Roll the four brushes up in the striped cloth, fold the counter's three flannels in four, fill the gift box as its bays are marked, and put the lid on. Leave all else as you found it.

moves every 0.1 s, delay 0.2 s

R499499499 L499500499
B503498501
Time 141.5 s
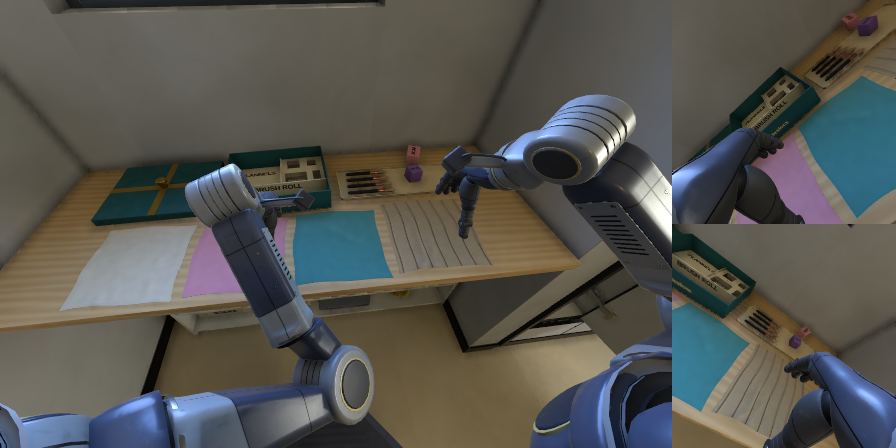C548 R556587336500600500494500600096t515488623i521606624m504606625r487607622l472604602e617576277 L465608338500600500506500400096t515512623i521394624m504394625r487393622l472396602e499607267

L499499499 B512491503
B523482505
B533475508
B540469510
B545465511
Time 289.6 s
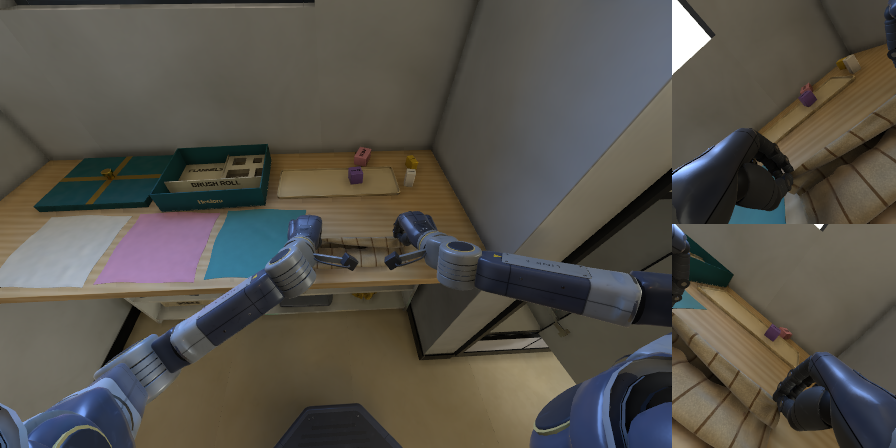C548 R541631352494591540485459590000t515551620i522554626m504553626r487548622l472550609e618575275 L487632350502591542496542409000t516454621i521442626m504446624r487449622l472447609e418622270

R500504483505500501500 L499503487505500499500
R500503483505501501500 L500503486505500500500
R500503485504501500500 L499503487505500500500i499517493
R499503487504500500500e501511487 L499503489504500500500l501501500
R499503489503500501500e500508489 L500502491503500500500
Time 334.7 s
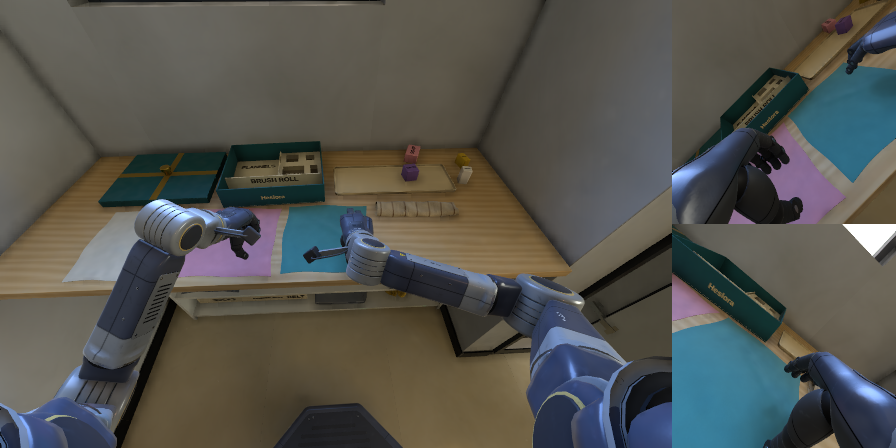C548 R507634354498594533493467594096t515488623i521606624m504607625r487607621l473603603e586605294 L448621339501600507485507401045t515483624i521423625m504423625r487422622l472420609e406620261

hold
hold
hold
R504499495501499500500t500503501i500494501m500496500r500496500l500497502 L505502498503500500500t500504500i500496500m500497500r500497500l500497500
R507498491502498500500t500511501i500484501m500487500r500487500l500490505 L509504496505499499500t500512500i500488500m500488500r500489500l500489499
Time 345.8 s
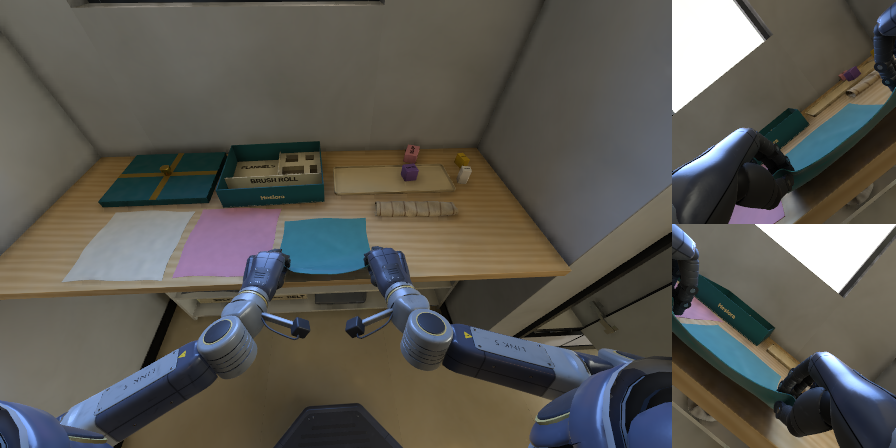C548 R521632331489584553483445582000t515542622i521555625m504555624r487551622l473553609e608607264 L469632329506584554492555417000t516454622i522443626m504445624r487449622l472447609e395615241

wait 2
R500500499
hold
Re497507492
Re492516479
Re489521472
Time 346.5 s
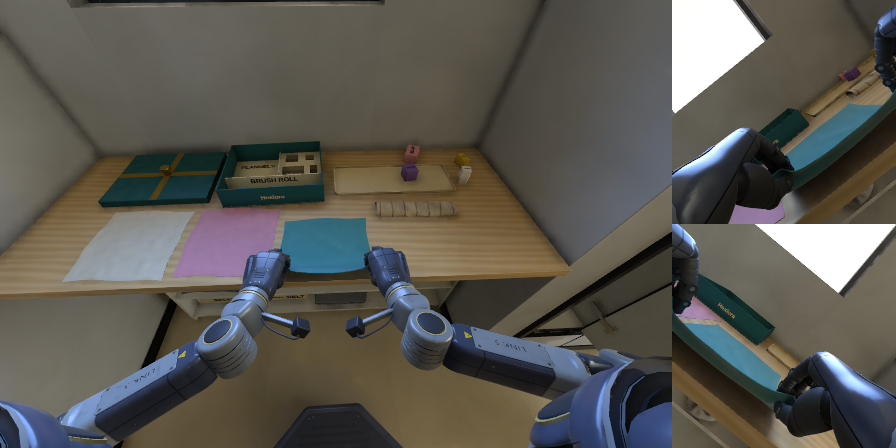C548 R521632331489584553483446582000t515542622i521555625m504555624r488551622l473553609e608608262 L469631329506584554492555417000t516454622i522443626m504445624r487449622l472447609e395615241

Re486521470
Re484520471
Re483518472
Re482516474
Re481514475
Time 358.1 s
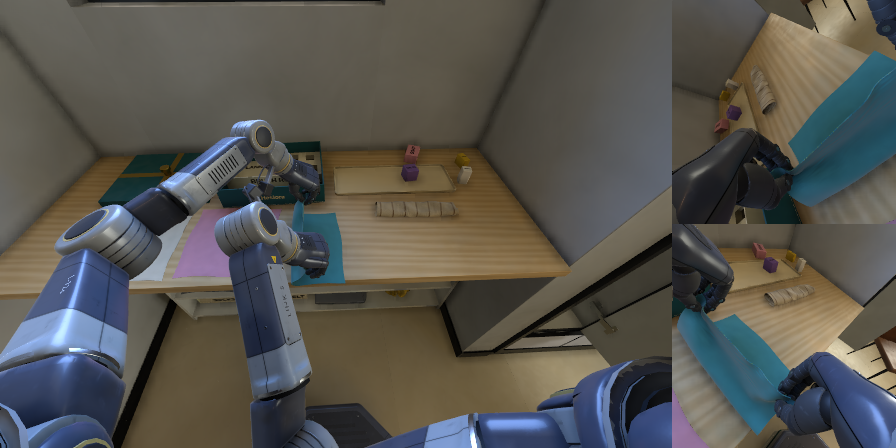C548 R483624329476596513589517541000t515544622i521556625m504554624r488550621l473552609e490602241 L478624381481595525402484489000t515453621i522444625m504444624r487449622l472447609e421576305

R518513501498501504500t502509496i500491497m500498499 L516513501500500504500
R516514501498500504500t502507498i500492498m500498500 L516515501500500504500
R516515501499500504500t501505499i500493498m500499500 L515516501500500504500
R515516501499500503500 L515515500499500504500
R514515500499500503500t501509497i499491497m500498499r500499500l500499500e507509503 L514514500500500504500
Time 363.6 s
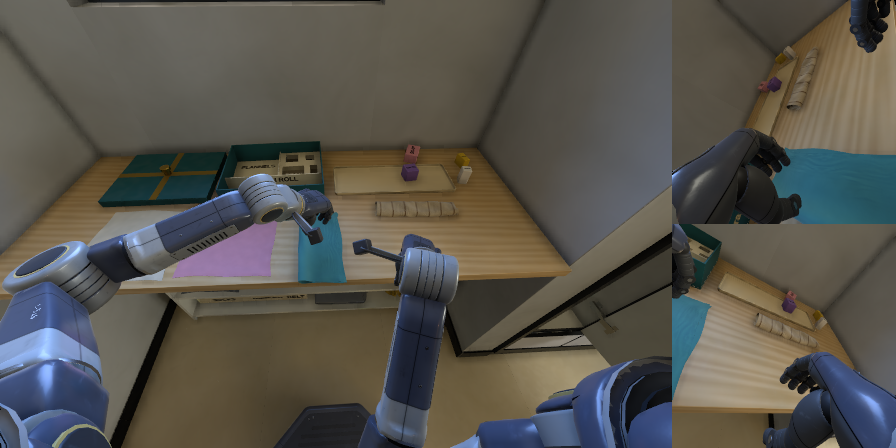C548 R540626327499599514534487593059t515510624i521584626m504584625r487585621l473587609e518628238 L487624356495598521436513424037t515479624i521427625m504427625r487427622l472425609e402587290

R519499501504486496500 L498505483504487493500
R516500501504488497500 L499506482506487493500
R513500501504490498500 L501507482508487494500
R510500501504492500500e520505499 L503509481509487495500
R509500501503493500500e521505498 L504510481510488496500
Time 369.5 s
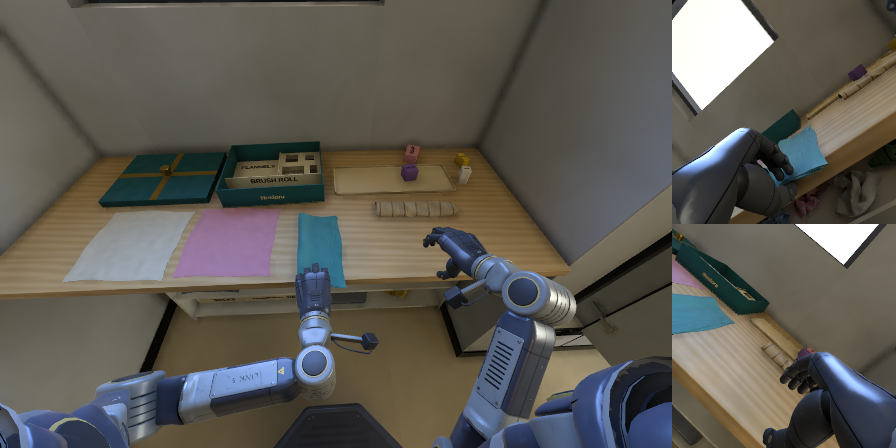C548 R558626333491593536475463589059t515510624i521584626m504584625r487585621l473587609e547636239 L491644328494576564506565424009t515465624i521441625m504441625r487445622l472444609e418626260

L500497497t501487496i499507498m500503499
L500497498t502481493i499510497m500505498
L500497497t502483493i499509496
Li500510496m500505498l500501500
L500499498r500501500
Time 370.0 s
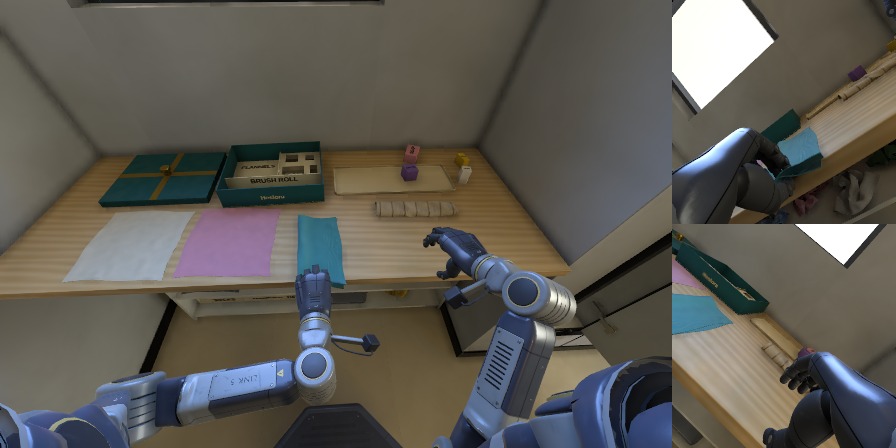C548 R558626333491593536475463589059t515510624i521584626m504584625r487585621l473587609e547636239 L491643326495577564507564423001t516458622i521443625m504442625r487446622l473444609e418627260

L500499499
L500499499
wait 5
L500496499498500500500
L499491499496501500500
L499487500494501500500
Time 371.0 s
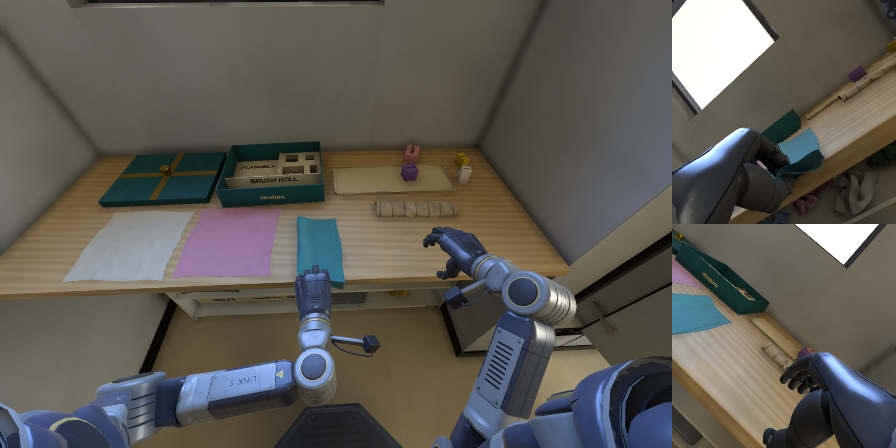C548 R558626333491593536475463589059t515510624i521584626m504584625r487585621l473587609e547636239 L491642326495577563507563423000t516457622i522443625m504443624r487447622l473445609e418627260

L499485501493500500500
L500483500491500499500
L500482500490500499500
L500483500490500499500
L499485501490500499500e518504506
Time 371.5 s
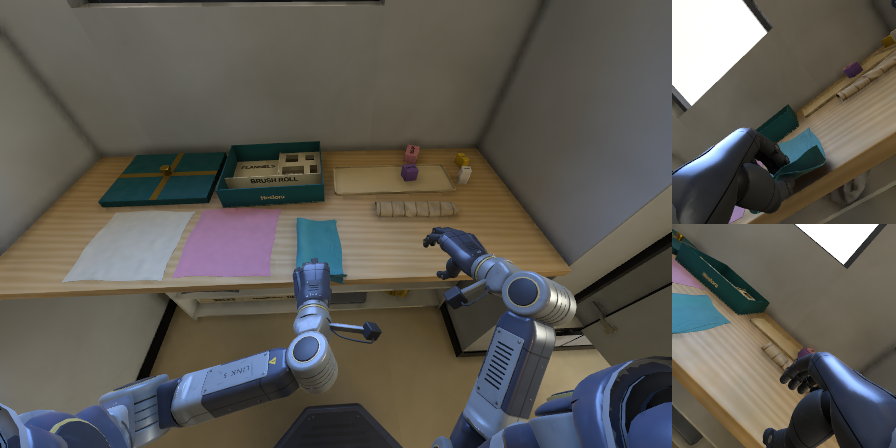C548 R558626333491593536475463589059t515510624i521584626m504584625r487585621l473587609e547636239 L491634326496586552507552415000t516457622i522442625m504443624r487447622l473445609e423629258

L499487501489500500500e516500515
L499486501489500500500e513495522
L500486501489499499500
L500486501489499499500
L500486501489500499500
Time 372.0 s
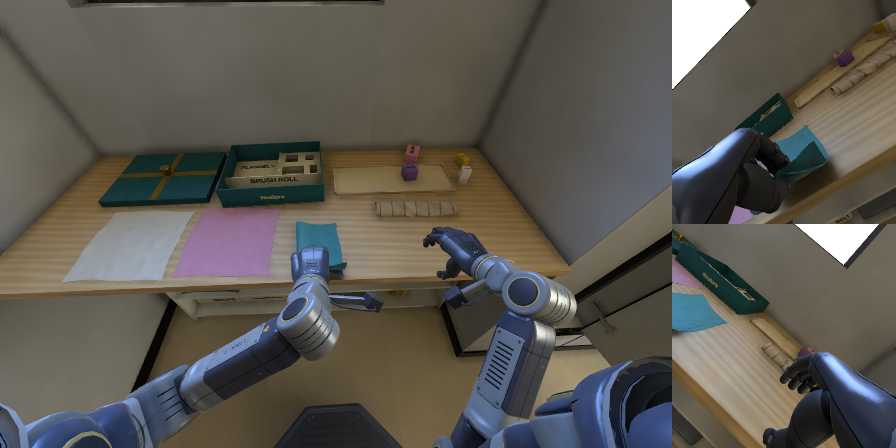C548 R558626333491593536475463589059t515510624i521584626m504584625r487585621l473587609e547636239 L491627326497595532507532406000t516457622i522443625m504443624r487447622l473445609e431628267

L499486501489500499500
L499488501490500499500
L500489500491500499500
L500491500493500500500
L499493500495500500500
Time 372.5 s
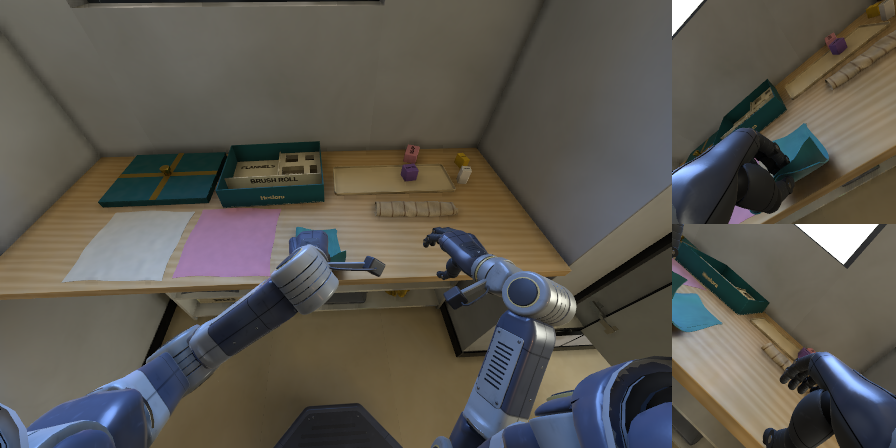C548 R558626333491593536475463589059t515510624i521584626m504584625r487585621l473587609e547636238 L491620326499599512508512401000t516457622i522443625m504443624r487447622l473445609e436622280

hold
hold
hold
L500499499
hold
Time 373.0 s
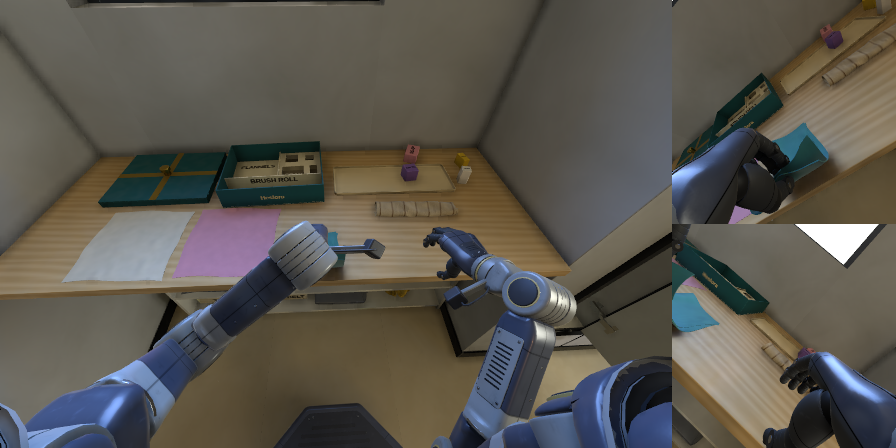C548 R558626333491593536475463589059t515510624i521584626m504584625r487585621l473587609e547636238 L491618326499600506508506400000t516457622i522443625m504443624r487447622l473445609e437620282

L499499502499500500500
L499500506498500500500
L498500510498499499500
L498500513497499499500
L497499516496499499500
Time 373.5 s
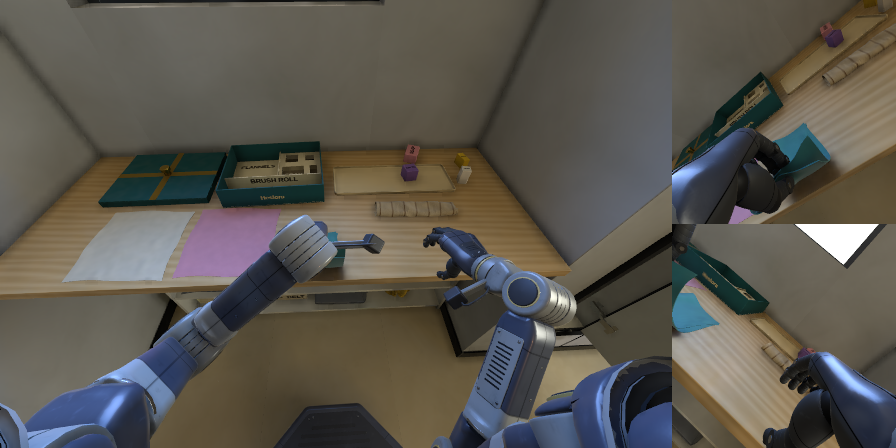C548 R558626333491593536475463589059t515510624i521584626m504584625r487585621l473587609e547636239 L490618329500600503509503400000t516457622i522443625m504443624r487447622l473445609e437619284

L497499519496499500500
L497500520495499500500
L497501521495499499500
L496503520495499499500e498491509
L496505519495500499500
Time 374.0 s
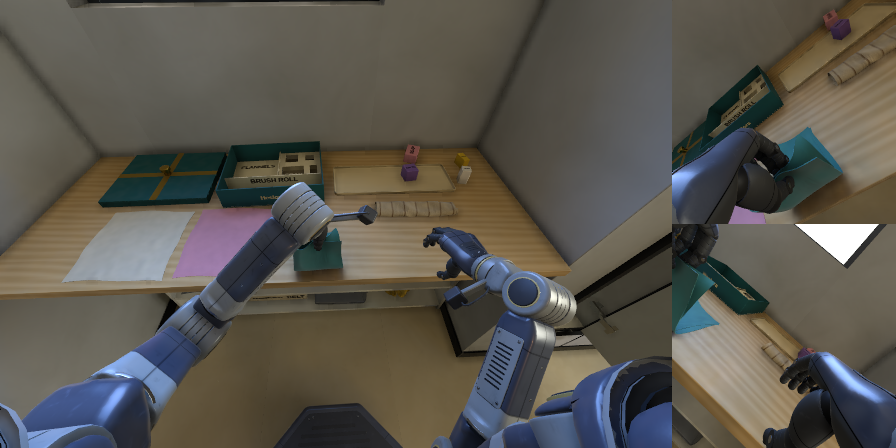C548 R558626333491593536475463589059t515510624i521584626m504584625r487585621l473587609e547636238 L489618338500600495510495401000t516457622i522443625m504443624r487447622l473445609e438616287

L496507519496500499500
L497509518495500499500
L498510517495500499500
L497511517495499500500
L497512516495500500500
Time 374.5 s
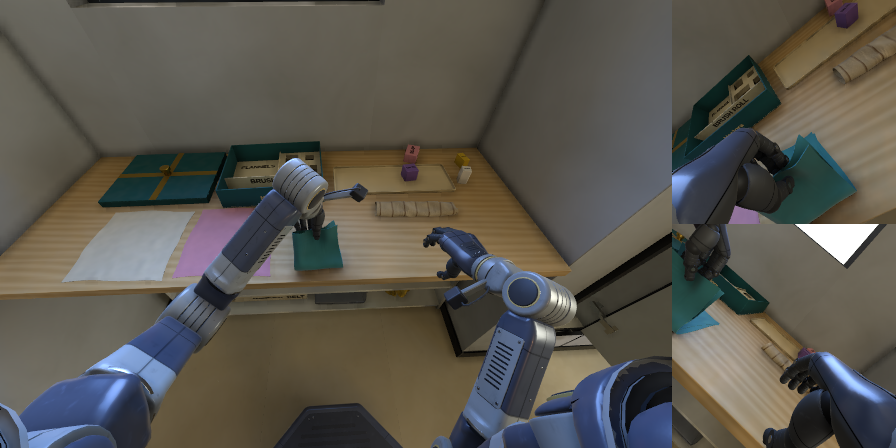C548 R558626333491593536475463589059t515510624i521584626m504584625r487585621l473587609e547636238 L487623350502599483511483402000t516457622i522443625m504443624r487447622l473445609e438612292

L498513515495500499500
L498515513495500499500
L498516511495500499500
L498516509495500499500
L498516507496500500500
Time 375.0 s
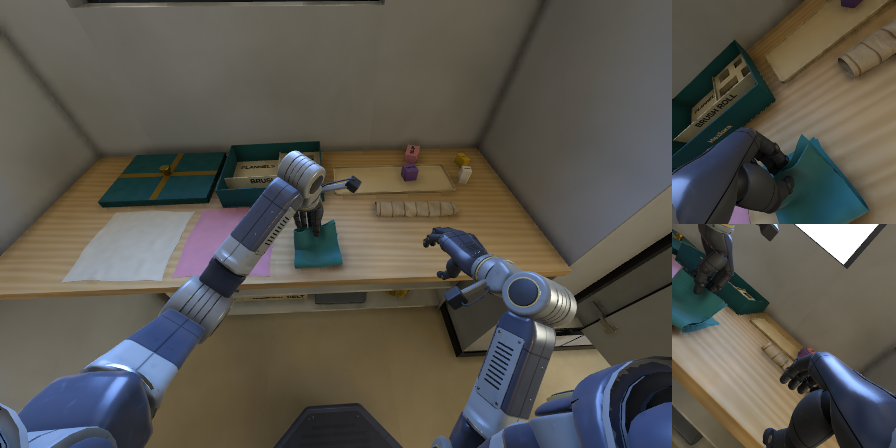C548 R558626333491593536475463589059t515510624i521584626m504584625r487585621l473587609e547636238 L486631358503596473510472404000t516457622i522443625m504443624r487447622l473445609e440609294

L499514505496500500500
L500511503
L500506501499500499500
L499502500499500500500
hold
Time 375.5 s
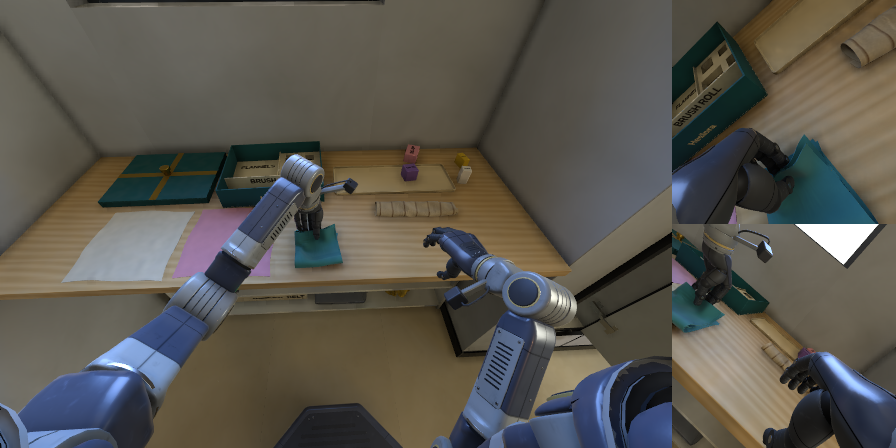C548 R558626333491593536475463589059t515510624i521584626m504584625r487585621l473587609e547636238 L486638360504594466510466407000t516457622i522443625m504443624r487447622l473445609e441608295

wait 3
Lt501490496i499507497m501502499r500498500l499498500
L499499501t500504500i499497499m500494500r500491500l499491501
L500498502t499520503i499485501m500484501r500480500l498483501
L500497501t499526503i500482501m500484501r501483500l501481500
L499498501t499523502m500487501l501486499
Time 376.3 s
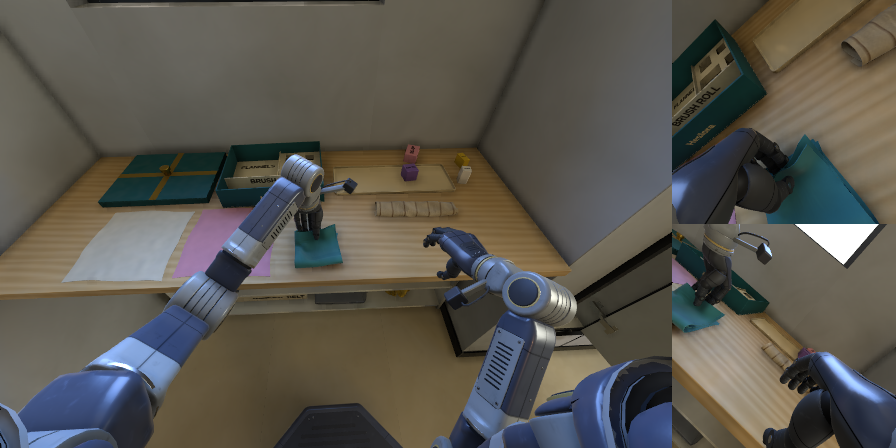C548 R558626333491593536475463589059t515510624i521584626m504584625r487585621l473587609e547636238 L486638361504594466510466407003t516458622i521441624m504440624r487442622l472440610e441608296

L499498501t500511500r500493500l501492499
L500498501
L500498501
L500498501
L500498501
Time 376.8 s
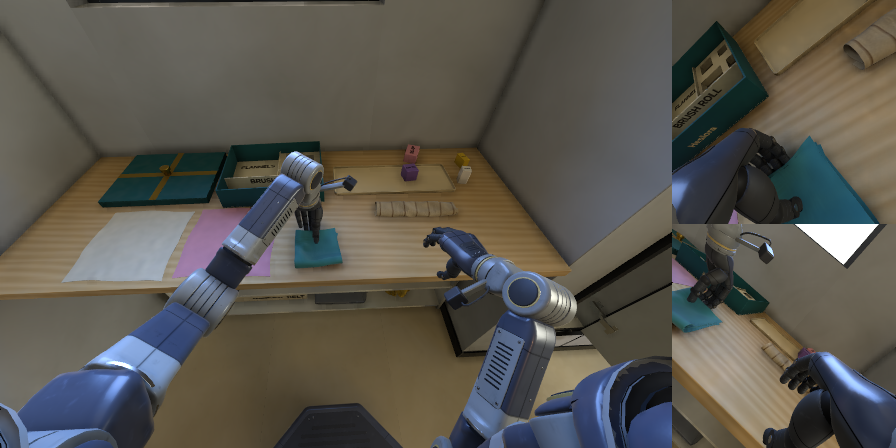C548 R558626333491593536475463589059t515510624i521584626m504584625r487585621l473587609e547636238 L486637362504594466510466407044t515482624i521424626m504424626r487425622l472422609e441607296

L499498501
L499497501
L499494501502500500500
L500490500503500500500
L499485499504500500500
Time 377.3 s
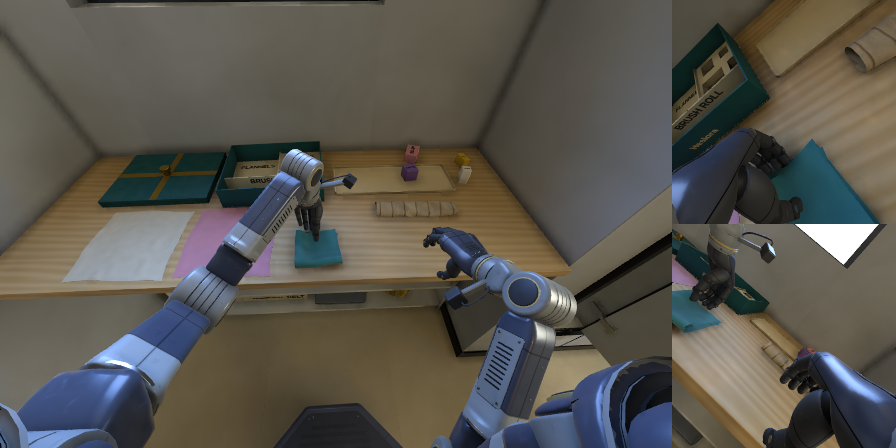C548 R558626333491593536475463589059t515510624i521584626m504584625r487585621l473587609e547636238 L485636363504594466510466407044t515483624i521424626m504424626r487424622l472422609e442606297

L498481499506501500500e493496502
L495480495508502501500
L493481490510502501500
L490486485511503500500
L487490482513503501500
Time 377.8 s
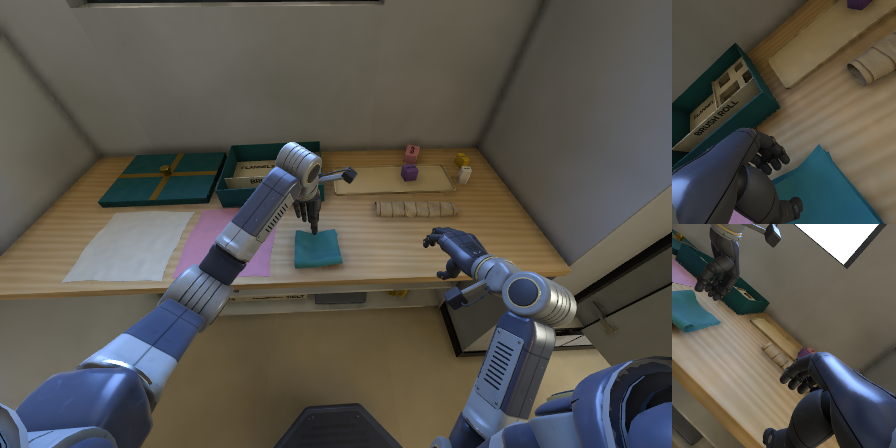C548 R558626333490593536475463589059t515510624i521584626m504584625r487585621l473587609e547636238 L484627363502597478509477403044t515483624i521424626m504424626r487424622l472422609e437607295

L486492480514503501500
L487493479513504500500
L487494480511504500500
L489495482510503501500
L491497486508502501500
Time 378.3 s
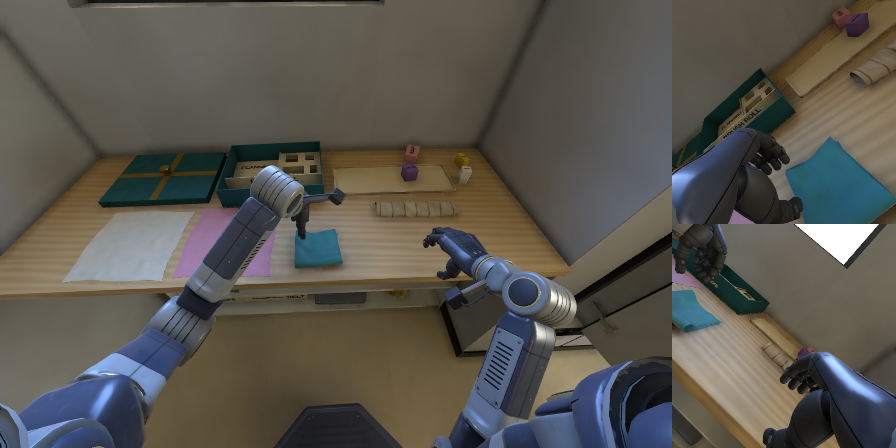C548 R558626333490593536475463589059t515510624i521584626m504584625r487585621l473587609e547636238 L477622354501600502502502400044t515483624i521424626m504424626r487424622l472422609e429618282

L493497490506502500500
L497498494503501500500
hold
hold
hold
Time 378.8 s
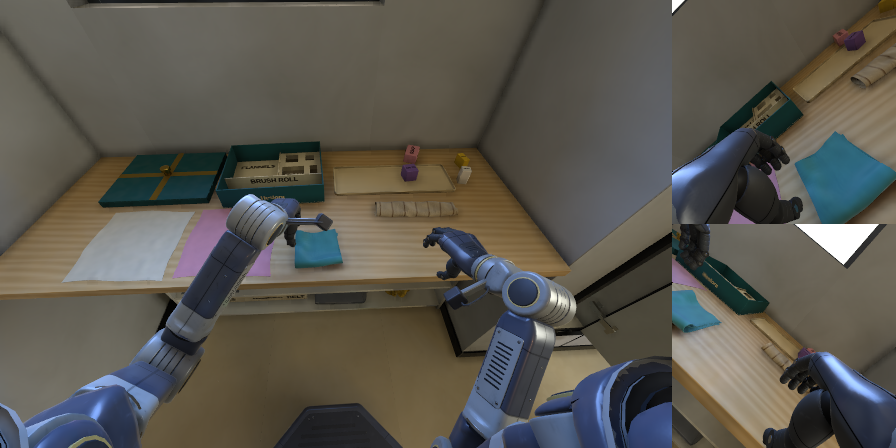C548 R558626333491593536475463589059t515510624i521584626m504584625r488585621l473587609e547636239 L474621349501599514499514401044t515483624i521424626m504424626r487424622l472422609e427623275

hold
B500506500
B500518500
B500531500
B500542500
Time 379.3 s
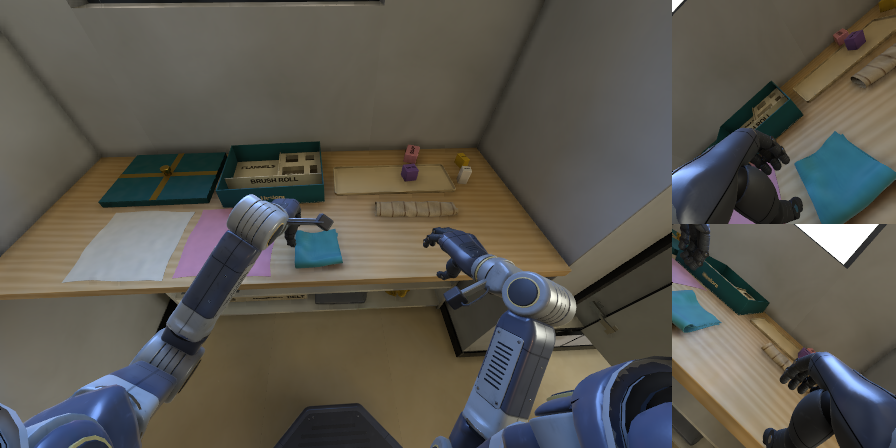C548 R558626333490593536476463589059t515510624i521584626m504584625r487585621l473587609e546636238 L473621349500599514499514401044t515483624i521424626m504424626r487424622l472422609e426623275

B500550500
B499557500
B499561499
B500562499
B500560500
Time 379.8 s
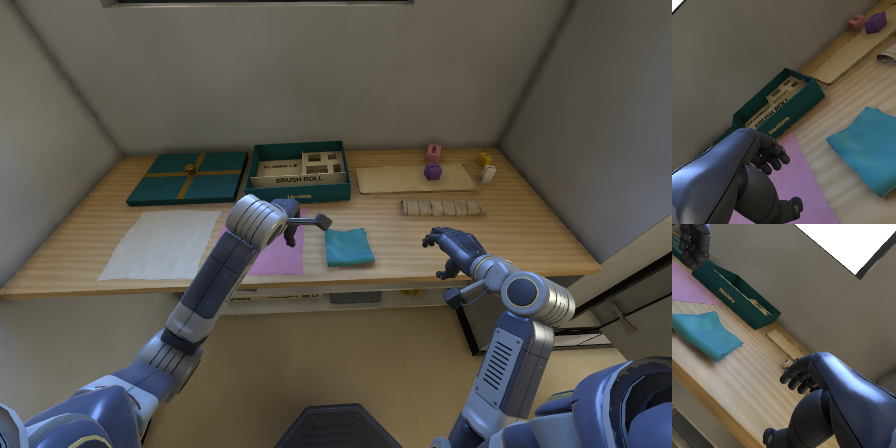C548 R558626333490593536475463589059t515510624i521584626m504584625r487585621l473587609e543636238 L473621349500599514499514401044t515483624i521424626m504424626r487424622l472422609e423623275

B500556500
B500550500
B500542500
B499531500
B499519499
